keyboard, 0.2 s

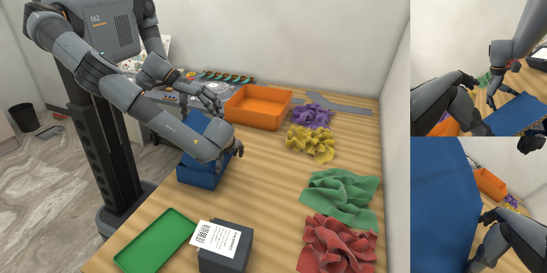R 48 570 692, -5 100 4, 48 -1 88, 96, tips 16 -15 121, 29 103 124, 6 107 124, -18 107 121. L -34 410 758, 30 95 -10, -88 31 36, 96, tips 16 18 120, 29 -106 123, 6 -107 125, -18 -107 121. Base. Camera 639, -2 55 83, 100 4 0

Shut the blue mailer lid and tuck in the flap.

R> x8 index 0 -1 0 L> x3
